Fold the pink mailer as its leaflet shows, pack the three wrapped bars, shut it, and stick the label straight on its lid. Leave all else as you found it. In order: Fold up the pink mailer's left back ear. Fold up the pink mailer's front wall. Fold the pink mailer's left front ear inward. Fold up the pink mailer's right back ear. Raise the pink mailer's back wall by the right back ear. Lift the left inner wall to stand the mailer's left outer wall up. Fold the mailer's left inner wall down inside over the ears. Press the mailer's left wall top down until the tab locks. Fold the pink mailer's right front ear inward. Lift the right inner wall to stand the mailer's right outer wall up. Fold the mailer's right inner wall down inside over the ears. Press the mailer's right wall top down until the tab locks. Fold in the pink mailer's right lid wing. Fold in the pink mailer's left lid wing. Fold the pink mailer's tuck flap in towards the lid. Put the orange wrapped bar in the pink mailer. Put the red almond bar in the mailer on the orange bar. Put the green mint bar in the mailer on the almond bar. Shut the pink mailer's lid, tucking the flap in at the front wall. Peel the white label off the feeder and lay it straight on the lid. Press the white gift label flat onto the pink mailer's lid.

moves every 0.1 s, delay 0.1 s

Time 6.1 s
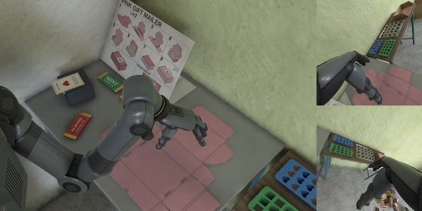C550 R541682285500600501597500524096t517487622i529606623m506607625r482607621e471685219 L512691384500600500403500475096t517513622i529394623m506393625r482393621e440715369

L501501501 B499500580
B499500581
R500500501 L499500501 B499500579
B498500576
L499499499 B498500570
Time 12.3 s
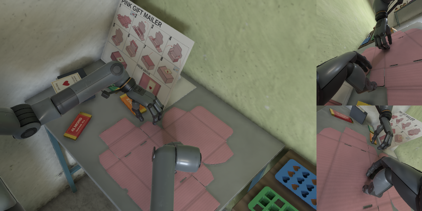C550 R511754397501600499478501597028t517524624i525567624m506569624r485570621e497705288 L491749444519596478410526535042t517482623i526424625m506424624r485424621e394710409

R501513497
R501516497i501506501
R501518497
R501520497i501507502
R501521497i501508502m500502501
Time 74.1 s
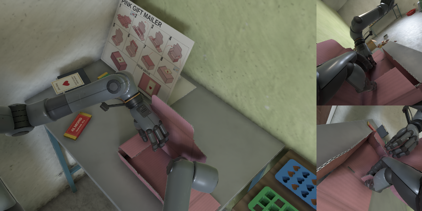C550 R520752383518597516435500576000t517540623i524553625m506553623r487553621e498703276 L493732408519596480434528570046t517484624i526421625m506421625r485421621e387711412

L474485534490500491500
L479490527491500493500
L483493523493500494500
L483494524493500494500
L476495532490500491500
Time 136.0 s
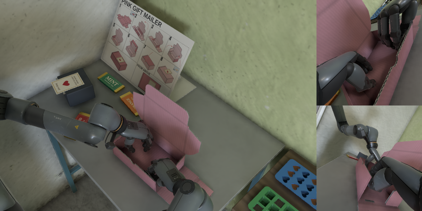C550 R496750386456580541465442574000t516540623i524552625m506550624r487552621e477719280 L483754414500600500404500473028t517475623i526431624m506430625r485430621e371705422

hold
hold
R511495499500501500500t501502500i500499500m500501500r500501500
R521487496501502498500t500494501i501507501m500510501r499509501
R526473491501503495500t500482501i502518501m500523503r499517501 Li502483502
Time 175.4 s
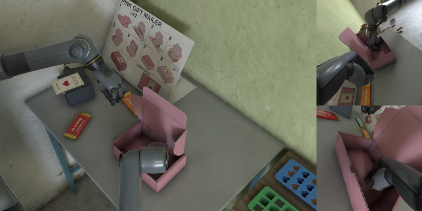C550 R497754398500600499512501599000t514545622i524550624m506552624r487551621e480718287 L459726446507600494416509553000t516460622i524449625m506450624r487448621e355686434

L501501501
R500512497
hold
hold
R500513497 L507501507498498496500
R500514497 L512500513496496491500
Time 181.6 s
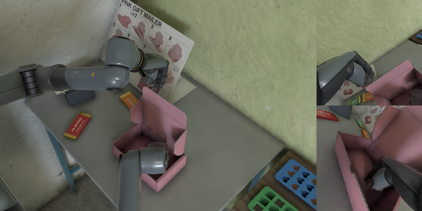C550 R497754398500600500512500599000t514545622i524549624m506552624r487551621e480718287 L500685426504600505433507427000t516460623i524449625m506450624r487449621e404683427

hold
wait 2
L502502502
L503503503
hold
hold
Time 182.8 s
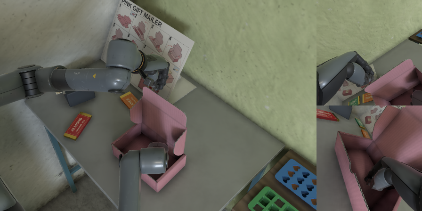C550 R497754398500600500512500599000t514545622i524549624m506552624r487551621e480718287 L500688428505600505432507427000t516460623i524449625m506450624r487449621e404683427

hold
hold
L502503501
L502505501
L502506502
L502507502
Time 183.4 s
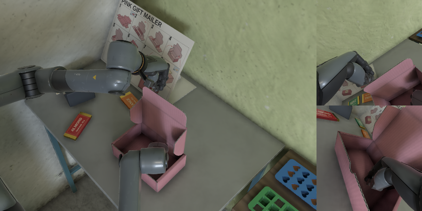C550 R497754398500600500512500599000t514545622i524549624m506552624r487551621e480718287 L501689427505600505432507427000t516460623i524449625m506450624r487449621e403684427

L502507502
L502507501
L502507501
L502507501
L501507502
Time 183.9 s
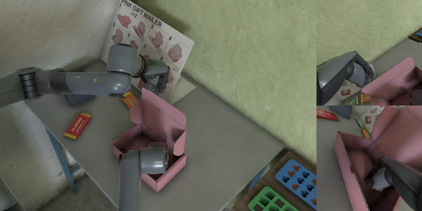C550 R497754398500600500512500599000t514545622i524549624m506552624r487551621e480718287 L501692427505600505432507427000t516460623i524449625m506450624r487449621e403685427

L501507502
L502507502
L502507501
L502507501
L502506501
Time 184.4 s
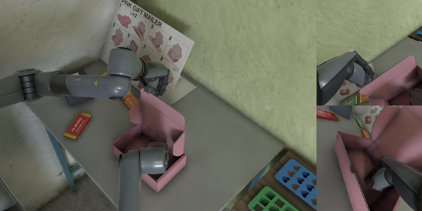C550 R497754398500600500512500599000t514545622i524549624m506552624r487551621e480718287 L501695427505600505432507427000t516460623i524449625m506450624r487449621e402687426

L502506502
hold
hold
hold
L501490500
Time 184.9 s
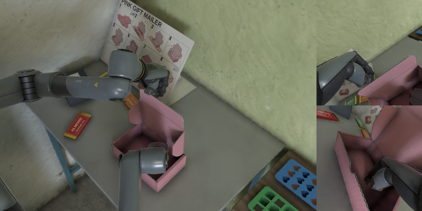C550 R497754398500600500512500599000t514545622i524549624m506552624r487551621e480718287 L501696428505600505432507427000t516460623i524449625m506450624r487449621e401687426

L500479499
L498477497
L496484495e501493504
L497493497
L500499500500500500500
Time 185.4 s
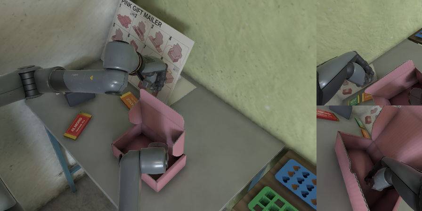C550 R497754398500600500512500599000t514545622i524549624m506552624r487551621e480718287 L499687425505600505432507427000t516460623i524449625m506450624r487449621e403684428

hold
Li500501500
hold
L499505499
L497507496i500502499
L498506498
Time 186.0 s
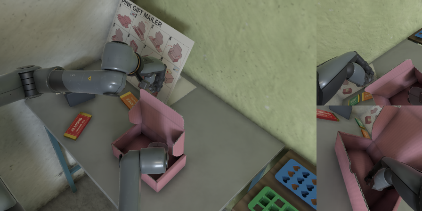C550 R497754398500600500512500599000t514545622i524549624m506552624r487551621e480718287 L498688424505600505432507427000t516460623i524449625m506450624r487449621e402685427

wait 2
L502502501
Lt501497499i500502499
hold
L502502502t501497500
L502505502
L502507502
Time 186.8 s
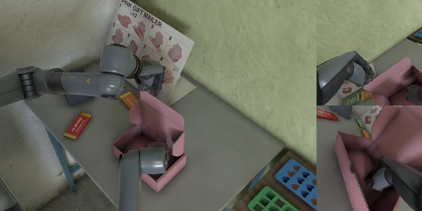C550 R497754398500600500512500599000t514545622i524549624m506552624r487551621e480718287 L497689424505600505432507427000t516460623i524449624m506450624r487449621e402686427

L502507501
L502506501
L502501501t501491497i499506498m500503499
Lt503482492i499512495m500506497
Lt503476488i499516493m500508496
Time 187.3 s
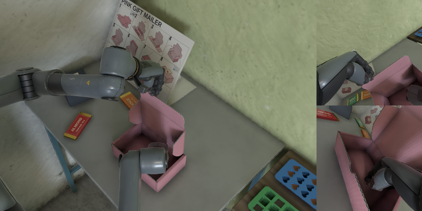C550 R497754398500600500512500599000t514545622i524549624m506552624r487551621e480718287 L497690424505600505432507427000t516458623i524448625m506449625r487449621e401686427

Lt503478489i499514494m500507496
Lt503480490m500506496
Lt504481489
L501502501t502487493i499510496m500505498
L500503500501501499500t501494497i500505498m500502499
L498504498503501497500t500502500i500500499m500500501
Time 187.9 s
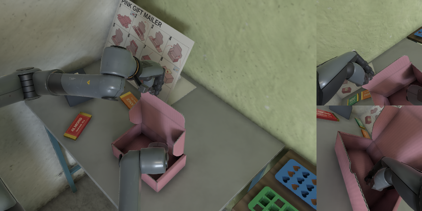C550 R497754398500600500512500599000t514545622i524549624m506552624r487551621e480718287 L497690424505600506432508427000t515456621i524449625m506450624r487449621e401686427

L493505494504502496500t500503500i500499500m500499500
L491507491505502495500m500499501
L494508494506502495500i500501501m500500501r500504500
L496508496506503494500t500497499i500503499m500502500
L495510495506503494500i500504499
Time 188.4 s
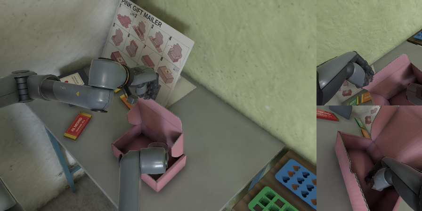C550 R497754398500600500512500599000t514545622i524549624m506552624r487551621e480718287 L494691420515598515431521431000t516460621i524447625m506450624r487450621e394690428

L493513493506503494500t501496500
L493516494506503494500i500503499
L495519495505503494500t501495500
L497523497505503495500
L498527499505503495500i500504498m500502499r500501499
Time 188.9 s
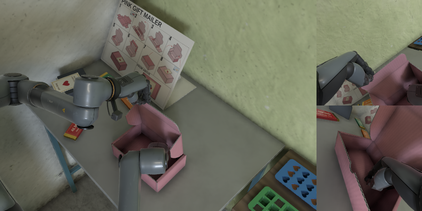C550 R497754398500600500512500599000t514545622i524550624m506553624r487551621e480718287 L490692416530592525432539438000t516459622i524448625m506450624r487452621e385695429

R500516498 L500530501505504495500
L501525503505503494500
L501522503505502495500t502494498i500504498m500503499
L503521504504501495500r500499500e488504499
R500515497 L506521507503500496500t502494499e491503499
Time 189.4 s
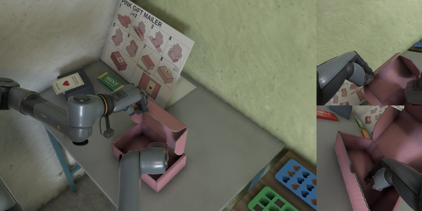C550 R497754398500600500512500599000t514545622i524549624m506553624r487551621e480718287 L489702415540585533433552446000t516460623i524451624m506450625r487453620e376699428

L509520510502500497500
L512518513502500498500
L514517515t502494498i500500499m500500499r500497501
L516516518
L518514520500500500500t502493498i500501499r500497500
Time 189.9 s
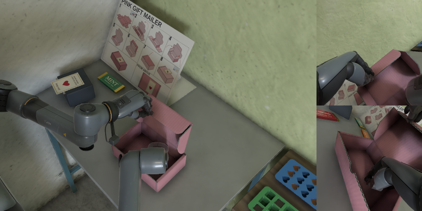C550 R497754398500600500512500599000t514545622i524549624m506553624r487551621e480718287 L493709420544582536436557448000t516461624i524451624m506451624r487452620e375700427

L518515520t502489497i500504498m500501500r500499500e507498501
L517516519t502488497i500504498m500502500e508497501
L516516517t502488496
L513515514t502492497i500503498m500501499
L508511509t502493498i500502499m500500499
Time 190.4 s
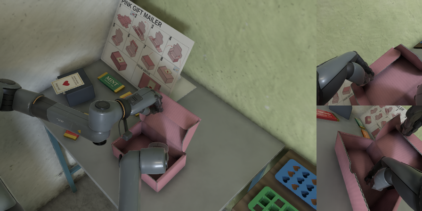C550 R497754398500600500512500599000t514545622i524549624m506553624r487551621e480718287 L502717429544582536436557448000t515459623i524451624m506451624r487449621e379699427

L505506505t502491497i500503498m500501499
Lt503486495i500506497m500502499r500501499
Lt503482493i499509496m500506499r500502499
Li499510496
Lt504481492i499511495m500507498
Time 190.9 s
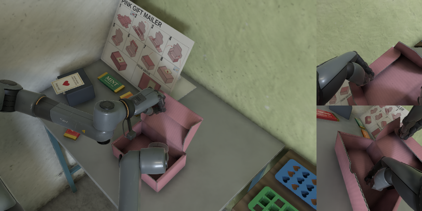C550 R497754398500600500512500599000t514545622i524549624m506553624r487551621e480718287 L503718430544582536436557448000t515459623i524452624m506451624r487451620e380699426

L499500499t504483493i499507497m500504498r500498500
L494492493499500501500t502499498i501492502m500490501r499488502
L487481486497500503500t501520502i502474503m500473503r498477502
L481469479495500506500t500530501i503468500m500467501r497468501e498491507
L480460478492499510500t501531501m500478500e507486509
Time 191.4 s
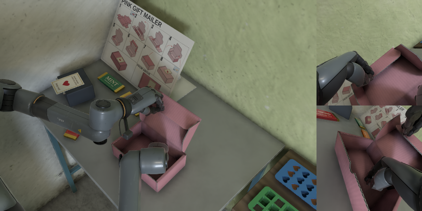C550 R497754398500600500512500599000t514545622i524549624m506553624r487551621e480718287 L498712426542584534435554447013t516466623i525437627m506436626r486436622e378698428

L486451486488497515500t501527498i502485498m500488498e523480509
L484453489486498518500t501512499m500494499e527479507
L470467484488502516500t500502500e508487506
R500510497 L458486488491504512500r500499500
R500499497 L459504508493504509500t500496501
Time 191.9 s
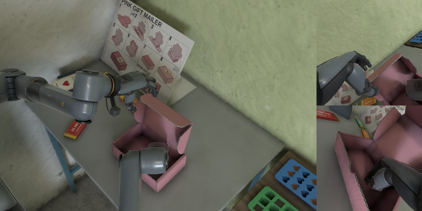C550 R497754398500600500512500599000t514545622i524550624m506553624r487551621e480718287 L484692416520597515425525439061t517494623i527416625m506416625r484416621e382691432

R500481499 L471518527494503508500t500498500
R501457501 L487526541495502506500
R500445495500504500500 L498529548497501505500
R498449481500514500500 L503531551498501504500
R501458469500518500500 L503532551498500503500
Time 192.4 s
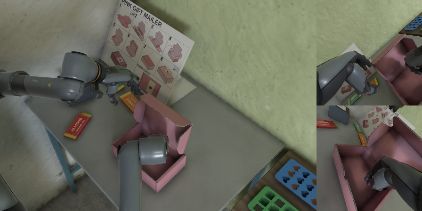C550 R497736396500600498516502599000t514546622i524550624m506553624r487551621e483716287 L474703433508599506420510441058t517491624i527416625m506416625r484416621e367692432

R515468461501511500500 L503531551498500503500
R530475458502500499500t505517492i499488495m500495498 L503531551498500503500
R540482460503490500500t503509496i499494497m500498499 L504532551498500503500
R545485462503484500500t502501499i500498499m500501500 L504535547498500503500
R547485463504482500500t501499500i500499500e511485475 L503540539499500502500e507501500
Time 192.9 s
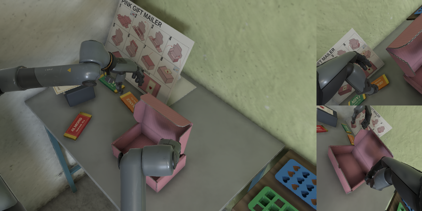C550 R510721375500600502520498598000t515545622i524551624m506553624r487551621e486712271 L475720460502600501419502441058t517491624i527416625m506416625r484416621e367691433

R540486468503484500500i500499500e509487483 L502539527499500501500
R524492481502490500500t501500500i500499500 L501525513
R509497493 L500511503501500500500
R502499498t501501499
hold
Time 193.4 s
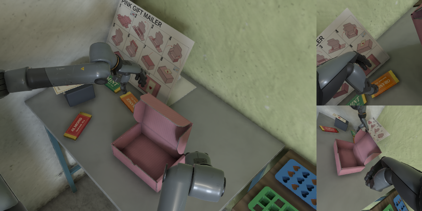C550 R524717365499600507501493600000t515542622i524552625m506554624r487551621e488708267 L476733470500600500419500441058t517491624i527416625m506416625r484416621e369692432

hold
Rm500499500
hold
L500500500
R499501500 L499499499
hold
L499499499
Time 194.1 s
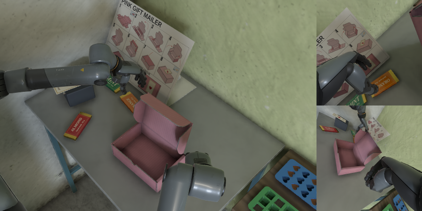C550 R524717365500600506502494600000t515542622i524552625m506554624r487551621e488708267 L476733470500600500419500441058t517491624i527416625m506416625r484416621e369692432

hold
hold
L501512499t500501500i500499500m500499500r500499500
L503526497t500504500i500496500m500496500r500496500
L503538497
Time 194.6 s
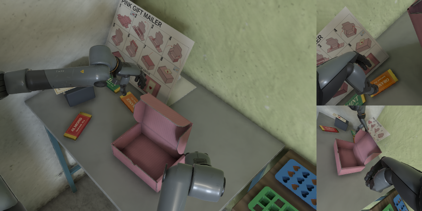C550 R524717365500600506502494600000t515542622i524552625m506554624r487551621e488709267 L476738469500600500419500441060t517492624i527415625m506415625r484415621e369694431

L502541498500499500500
L501535498
L500522499
R500500500 L500510500
Ri500498499
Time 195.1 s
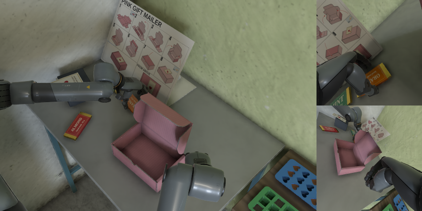C550 R524717365499600506502494600000t515542622i524552625m506554624r487551621e488709267 L477753468500600500420500440066t517495624i527412625m506412625r484412621e371699427

hold
L499500500
Ri500499500 L499501500
L500502500
L500504500
L500505500
L500506500
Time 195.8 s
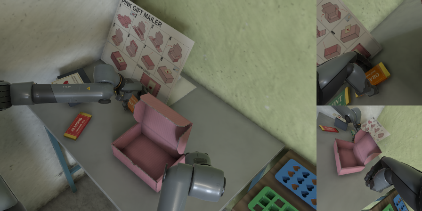C550 R524717365499600506502494600000t515542622i524551625m506553624r487551621e488709267 L477754468500600500420500440066t517495624i527412625m506412625r484412621e371700427

L500506499
Rt502502500 L500500500
Li500499500
L500500500
hold
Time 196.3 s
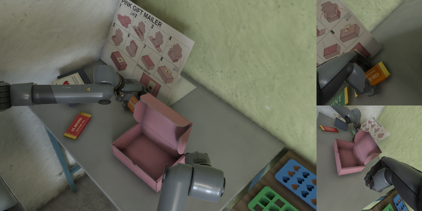C550 R524717365499600506502494600000t515542622i524552625m506553624r487551621e488709267 L477754469500600500420500440066t517495624i527412625m506412624r484412621e371700427

Lm500499500
hold
Lt500496500i500503500m500503500r500503500
Lt500490500i499508500m500509500r501508500
Lt500488500i499511500m500512500r501511500
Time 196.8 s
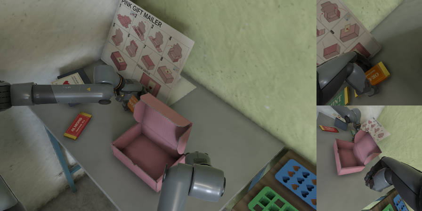C550 R524717365499600506502494600000t515542622i524552625m506554624r487551621e488709267 L477754468500600500420500440064t517493624i527413625m506412625r484413621e371700427

Lt500495500i499507500m500508500r501507500
Lt500496500i500502500m500500499r500504500
Rt501502499 Lt500493500i500503500m500499500
Lt501489499i500504500
Lm500501500r500502499
Lt500489498i500507499m500504499
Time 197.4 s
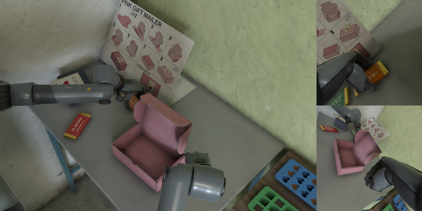C550 R524717365500600506502494600000t515542622i524552625m506553624r487551621e488709267 L477754468500600500420500440049t517485624i527420625m506419625r485421621e371700427

Lt500490499
Lm500504500
L500497500m500503500
L500485500
L500470500
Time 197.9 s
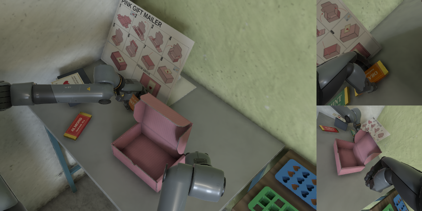C550 R524717365499600506502494600000t515542622i524552625m506553624r487551621e488709267 L477752468500600500420500440048t517485624i527421625m506420625r485422621e371699427

L500453500
L497443496
L487450480500498500500
L476467464500495500500
L468485453500493500500e467504495
